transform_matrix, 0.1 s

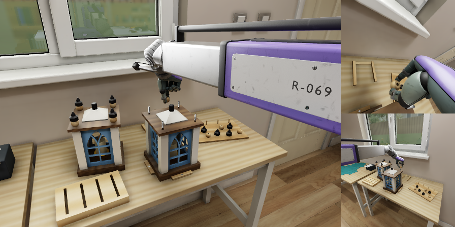R 833 14 219, 3 -3 -100, 74 -67 4, 1, tips 15 32 122, 15 64 123, 7 32 70, -8 29 64, -17 31 56. Base. Camera 88 312 550, 82 -35 -44, -39 -92 1
matrix: 0.669 0.743 0.030 0.833 0.743 -0.669 -0.026 0.014 0.001 0.039 -0.999 0.219; gripper: 0.001; thumb: 0.015 0.032 0.122; index: 0.015 0.064 0.123; middle: 0.007 0.032 0.070; ring: -0.008 0.029 0.064; little: -0.017 0.031 0.056
base: 0.000 0.000 0.000

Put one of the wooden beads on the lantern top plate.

matrix: 0.669 0.743 0.028 0.804 0.743 -0.668 -0.027 0.062 -0.001 0.039 -0.999 0.242; gripper: 0.000; thumb: 0.016 0.043 0.118; index: 0.017 0.054 0.121; little: -0.016 0.031 0.057
